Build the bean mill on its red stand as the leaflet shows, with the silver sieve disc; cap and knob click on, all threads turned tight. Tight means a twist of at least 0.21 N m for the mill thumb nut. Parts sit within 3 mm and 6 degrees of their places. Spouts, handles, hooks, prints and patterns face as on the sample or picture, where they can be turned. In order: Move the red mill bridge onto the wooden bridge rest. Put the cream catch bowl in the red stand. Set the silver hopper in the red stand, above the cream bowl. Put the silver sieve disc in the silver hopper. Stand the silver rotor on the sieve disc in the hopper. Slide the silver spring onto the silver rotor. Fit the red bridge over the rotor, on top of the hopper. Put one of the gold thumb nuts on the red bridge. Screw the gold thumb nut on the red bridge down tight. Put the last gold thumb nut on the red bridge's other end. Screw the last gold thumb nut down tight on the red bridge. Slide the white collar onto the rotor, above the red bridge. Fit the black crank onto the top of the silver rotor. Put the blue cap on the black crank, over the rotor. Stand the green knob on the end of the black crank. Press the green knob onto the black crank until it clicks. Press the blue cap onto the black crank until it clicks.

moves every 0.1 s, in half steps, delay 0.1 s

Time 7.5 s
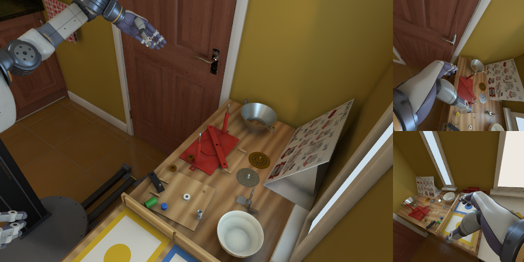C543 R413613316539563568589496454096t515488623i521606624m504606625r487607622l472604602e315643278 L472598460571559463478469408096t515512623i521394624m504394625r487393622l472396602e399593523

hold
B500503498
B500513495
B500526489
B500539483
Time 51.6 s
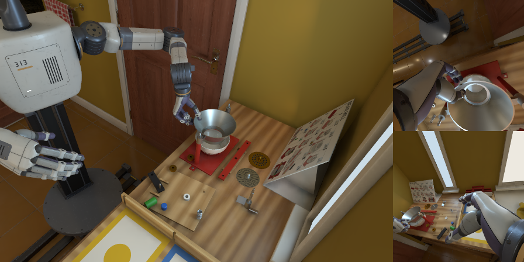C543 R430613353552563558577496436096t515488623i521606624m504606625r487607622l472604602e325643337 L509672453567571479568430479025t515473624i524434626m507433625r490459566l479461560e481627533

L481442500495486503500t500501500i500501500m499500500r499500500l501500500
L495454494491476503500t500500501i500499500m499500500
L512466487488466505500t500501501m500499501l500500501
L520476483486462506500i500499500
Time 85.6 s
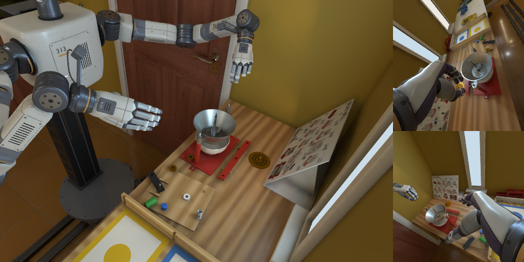C543 R467614394538563568589496454096t515488623i521606624m504606625r487607622l472604602e369643356 L547638478500600491517508598017t515469625i524438625m507437625r490460566l478461560e496627547

R500550500e500548500 L500550500e499550502
R503552499e497550501 L500554500e499552502
R500552500e496548501 L500554500e499550502
R500542500e500542500 L500540500e500542500
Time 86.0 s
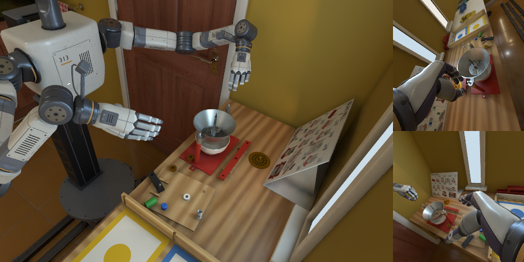C543 R467624394538563568589496454096t515488623i521606624m504606625r487607622l472604602e368651356 L547648478500600492517508598017t515469625i524438625m507437625r490460566l478461560e496636547

R498528499e504534499 L500526500e503532499
R500510500
hold
hold
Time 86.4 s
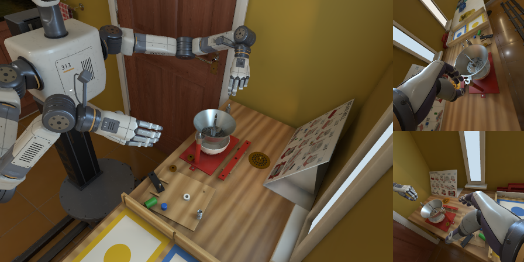C543 R467629394538563568589496454096t515488623i521606624m504606625r487607622l472604602e369658356 L548652478500600491517508598017t515469625i524438625m507437625r490460566l478461560e496642547

hold
hold
hold
Ri499500500m500495500r500499500
Ri497500500m500471496r500482501l500495503
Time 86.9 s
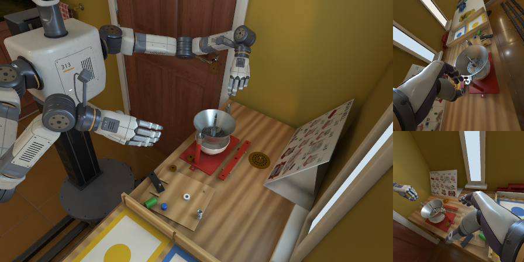C543 R467629394538563568589496454096t515488623i521606624m504606625r487607622l472604602e369658356 L547653478500600491517508598017t515469625i524438625m507437625r490460566l478461560e496642547

Ri495500500m501447477r501452490l503467506
Rm502448460r502438461l507440489
Ri497500500m502470456r502457450l507444460
Rl502472455
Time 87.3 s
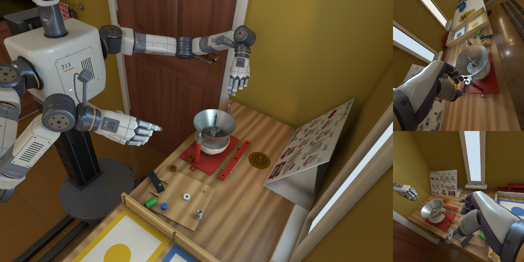C543 R467629394538563568589496454076t515488623i517604624m505554603r488556609l476567607e369658356 L547653478500600491517508598017t515469625i524438625m507437625r490460566l478461560e496642547

Rm500499489r501498481
Rm500499497l501500492
Rr500500495l501500496
R501498503502500501500r500500498l501500498
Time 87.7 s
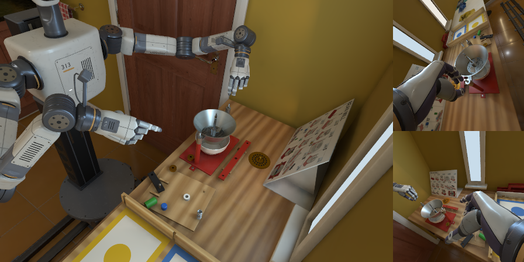C543 R467629394538563568589496454072t515488623i515605624m506544575r490540568l478539563e369658356 L547653478500600491517508598017t515469625i524438625m507437625r490460566l478461560e496642547

R502496507506498500500l500500498
R503494516515496498500l500500499e500500500
R504488526525494499500e498500499
R506482535534494500500e500500500
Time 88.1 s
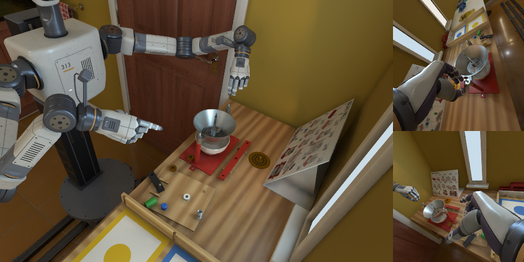C543 R468628396538559571589497455072t515488623i515605624m506543575r490540566l479539560e369658356 L547653478500600491517508598017t515469625i524438625m507437625r490460566l478461560e496642547

R508474540544492499500e503504503
R510468543554490500500e503506503
R510460543564490503500e503506503
R508452540573490508500e505506504
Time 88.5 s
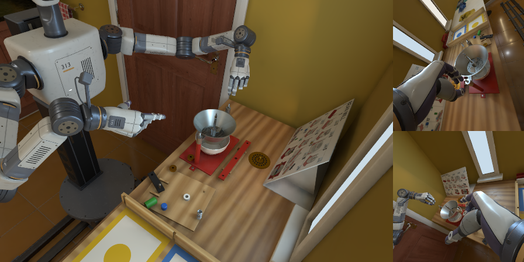C543 R469621405532531589592512463072t515488623i515605624m506543575r490540566l479539560e370659356 L547653478500600491517508598017t515469625i524438625m507437625r490460566l478461560e496642547

R511444533582490511500e505506504
R513438519590490513500e505506504
R518436502598490520500e505508504
R524438482606490524500e508510507
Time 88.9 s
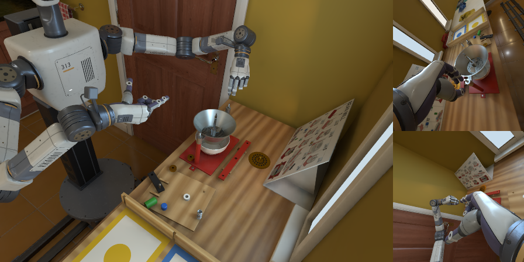C543 R471609411526485595592533480072t515488623i515605624m506543575r490540566l479539560e371660357 L547653478500600491517508598017t515469625i524438625m507437625r490460566l478461560e496642547

R535444461614490531500e506510506
R547458437620492537500e508508507
R558474413627492542500e511506505
R572494390638492547500
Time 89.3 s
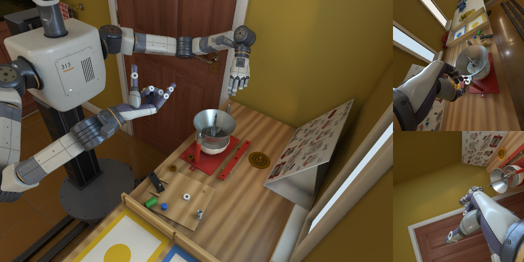C543 R478595403531426560583551520072t515488623i515605624m506543575r490540566l479539560e372661358 L547653478500600491517508598017t515469625i524438625m507437625r490460566l478461560e496642547

R580518370645490551500
R583542362652490551500
R579564367649490546500
R573584380647492539500
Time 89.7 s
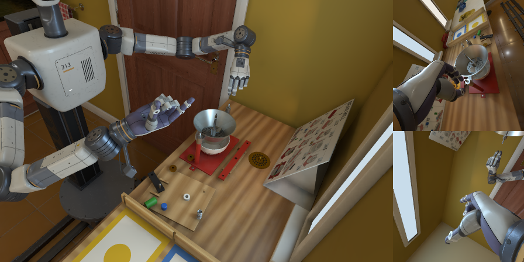C543 R494597375557421479565529570072t515488623i515605624m506543575r490540566l479539560e376662359 L547653478500600491517508598017t515469625i524438625m507437625r490460566l478461560e496642547

R564602394648494536500
R556614415645498532500e527494508
R545622435644504530500e527488506
R533622456637510526500e525490508
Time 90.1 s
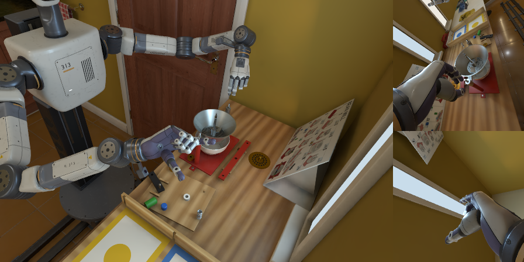C543 R509623349572499431563460566072t515488623i515605624m506543575r490540566l479539560e383660361 L547653478500600492517508598017t515469625i524438625m507437625r490460566l478461560e496642547

R525624474633514524500e524494510
R516616490623518522500e524494510
R510608503615520521500e522496509
R504596514607524521500e520494508
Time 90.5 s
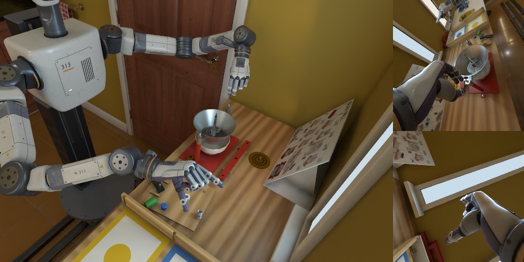C543 R513647345563560450574435515072t515488623i515605624m506543575r490540566l479539560e387660363 L547653478500600491517508598017t515469625i524438625m507437625r490460566l478461560e496642547

R498586520598526522500e521492507
R496574528588526521500e519490506
R493562529579524522500e517492507
R491552529567522521500e515494507
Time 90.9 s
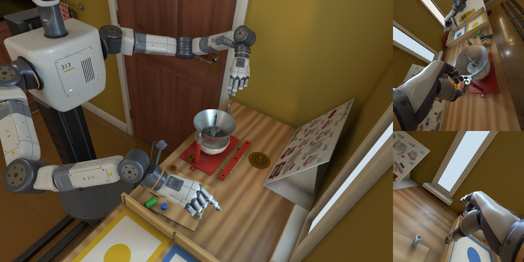C543 R513667350547588494580455460072t515488623i515605624m506543575r490540566l479539560e391658364 L547653478500600491517508598017t515469625i524438625m507437625r490460566l478461560e496642547

R492542527557522518500e513494506
R491532522545520516500e509496505
R492524520536516513500e510496503
R493516515526510510500e506498502
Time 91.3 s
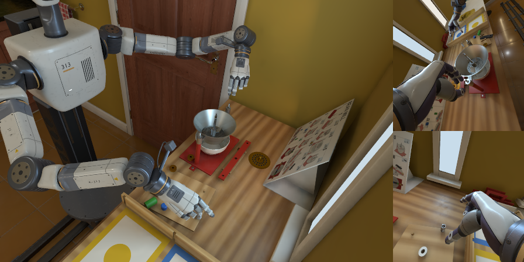C543 R511676357538589526575487436072t515488623i515605624m506543575r490540566l479539560e393657365 L547652478500600491517508598017t515469625i524438625m507437625r490460566l478461560e496642547

R497510510517506507500e506496502
R499504504510504503500
hold
R499500502500500500500
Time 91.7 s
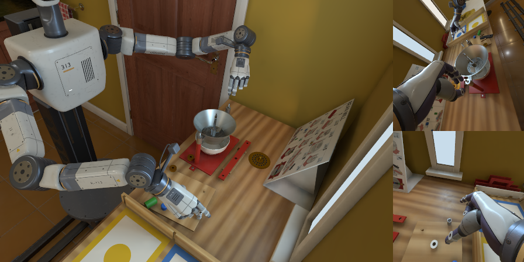C543 R510678360535587536572500431072t515488623i515605624m506543575r490540566l479539560e394657366 L547652478500600491517508598017t515469625i524438625m507437625r490460566l478461560e496642547

hold
R500500500
Rt500505501i500491501
R501508498503500499500t500512501i500484501
R503516499503500497500t500513501i500485501
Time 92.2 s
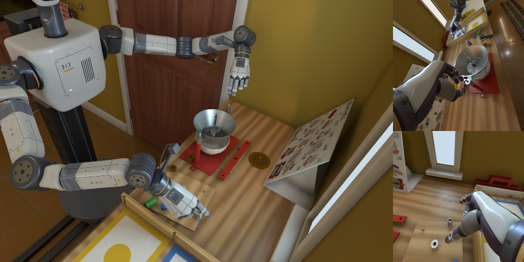C543 R510678360535587536572500431065t515491624i515599625m506543575r490540566l479539560e394657366 L547653478500600491517508598017t515469625i524438625m507437625r490460566l478461560e496642547

R503522497503500497500t500513500i500487500
R503520497503500497500t500512500i500487500
R503522497506500495500t500513500i500488500
R503522499t500512500i500488500
